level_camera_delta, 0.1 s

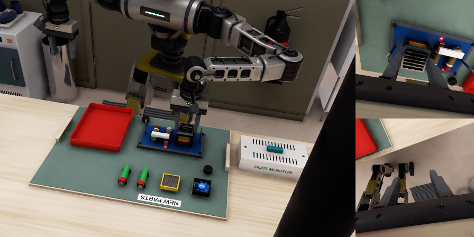R -353 591 1081, 0 100 0, -97 0 24, 60. L 85 686 837, 0 100 0, -99 0 15, 49. Camera 1614, 5 62 79, 100 -8 0

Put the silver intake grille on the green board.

R500500500 L500474500500500500496
